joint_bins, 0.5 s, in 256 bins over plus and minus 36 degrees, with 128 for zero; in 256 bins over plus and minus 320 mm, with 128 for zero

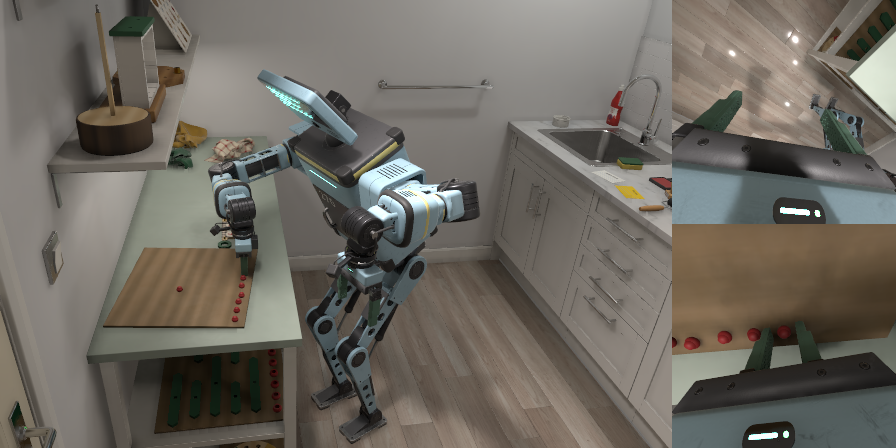R joints 106 9 -82 92 79 -97 105, 464 26 23, 0 -1 -100, -39 -92 1, 32. L joints 17 114 12 85 114 -92 0, 428 579 214, 0 0 -100, 0 -100 0, 110. Torso joints 396. Base. Camera 1058 1417 977, -49 -73 -47, -84 54 4

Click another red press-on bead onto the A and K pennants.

128 128 128 129 127 128 129 1 128 128 128 128 128 128 128 255 128 128 128 128
